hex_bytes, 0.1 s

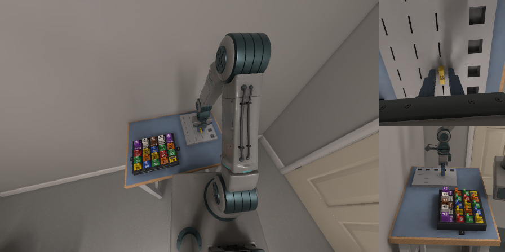R 74 676 461, 0 100 0, 97 0 23, 23. Camera 710, 0 81 59, 100 0 0

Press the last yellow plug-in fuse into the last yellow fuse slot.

800800800800800800FFF
